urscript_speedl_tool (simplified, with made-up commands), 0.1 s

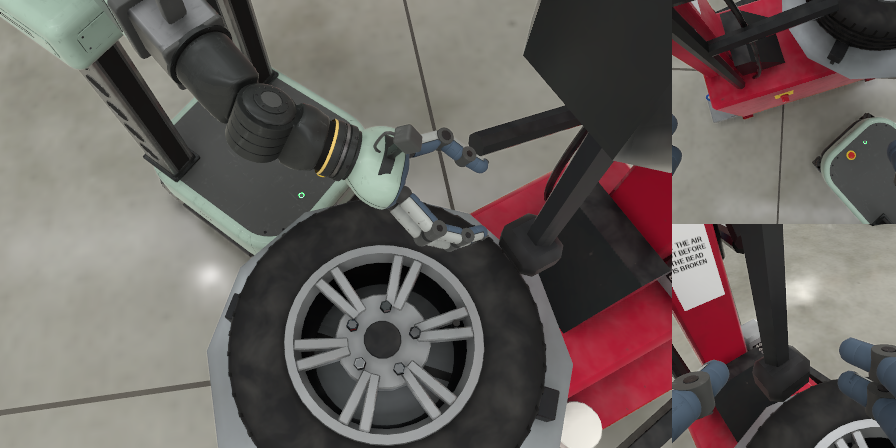R 100 563 265, 88 44 -17, -19 0 -98, 69, tips 0 -44 146, 12 43 147, -12 43 147. L 181 414 669, 10 91 -40, -99 5 -13, 126, tips 0 75 145, 12 -74 147, -12 -74 147. Camera 934, -8 92 39, 100 9 0

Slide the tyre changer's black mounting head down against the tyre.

right: speedl(in_tool([0.000, 0.000, 0.000, 0.00, 0.00, 0.00]), a=5)
right: rq_move(115)
right: set_thumb([0.000, 0.000, 0.000])
right: set_index([0.000, 0.000, 0.000])
right: set_middle([0.000, 0.000, 0.000])
left: speedl(in_tool([0.000, 0.000, 0.000, 0.00, 0.00, 0.00]), a=5)
left: rq_move(0)
left: set_thumb([0.000, 0.000, 0.000])
left: set_index([0.000, 0.000, 0.000])
left: set_middle([0.000, 0.000, 0.000])
